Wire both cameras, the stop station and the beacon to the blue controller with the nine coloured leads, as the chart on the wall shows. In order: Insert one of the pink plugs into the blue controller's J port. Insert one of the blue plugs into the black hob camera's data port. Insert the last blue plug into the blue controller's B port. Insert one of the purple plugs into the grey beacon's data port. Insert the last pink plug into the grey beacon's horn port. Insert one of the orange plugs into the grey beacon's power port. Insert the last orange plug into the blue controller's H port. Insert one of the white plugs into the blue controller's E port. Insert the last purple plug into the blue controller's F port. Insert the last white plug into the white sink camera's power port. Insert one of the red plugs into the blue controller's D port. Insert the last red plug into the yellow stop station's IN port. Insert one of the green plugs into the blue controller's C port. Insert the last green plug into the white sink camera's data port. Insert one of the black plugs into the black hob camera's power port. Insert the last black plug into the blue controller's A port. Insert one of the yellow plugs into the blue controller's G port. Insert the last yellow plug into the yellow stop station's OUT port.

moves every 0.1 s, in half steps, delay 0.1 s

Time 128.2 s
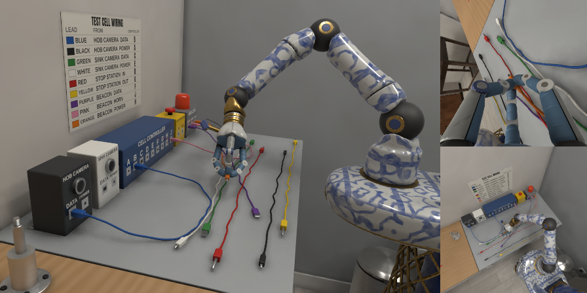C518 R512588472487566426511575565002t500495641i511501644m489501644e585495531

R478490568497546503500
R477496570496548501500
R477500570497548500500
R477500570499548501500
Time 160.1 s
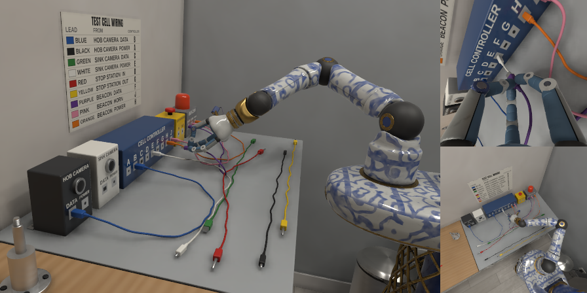C518 R483589519421561509560580491006t500494642i514503644m487502644e593529561

R459522521501520501500i473496483m528497482e458532484
R465520513503514503500t500498501
R478510506503508503500m529497481
Ri472496482
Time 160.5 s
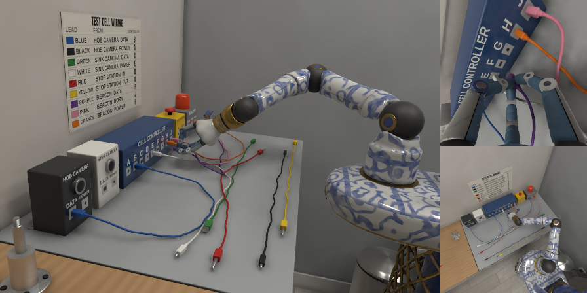C518 R475593524422560520558580484007t500493643i514503644m487502644e586534558

Rt500500501i471495481m530496480
Rt500501500i470494480m531495479
R497500500
R486502499499500499500i471495481m530496480
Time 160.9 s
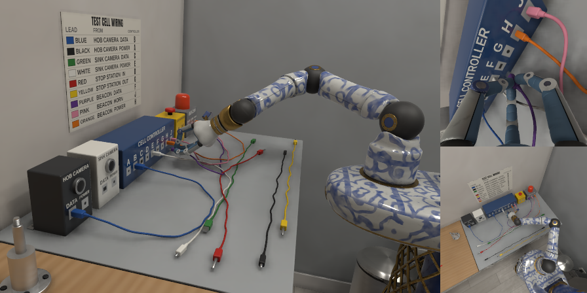C518 R475593524422559521557580484007t500493643i514503644m487502644e586534558

R475504499497498494500t500499500
R469504501499496493500i472496482m529497481
R469502501499496493500
R474500502i471495480m530496479
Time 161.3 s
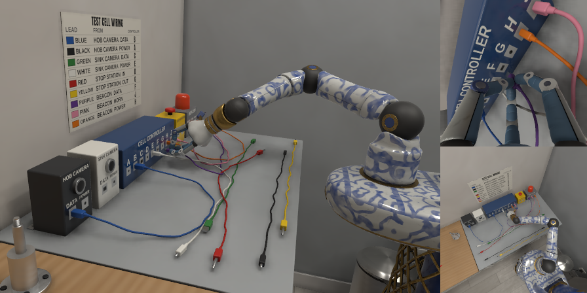C518 R469594524424563519561578484007t500492643i514503644m487502644e582534555

R480500502t500502499i468493476m533494475
R487500504t500515491i472489482m528489481
R489500502t500516490i471488481m529489480
R490500501t500516490i470488480m530488479
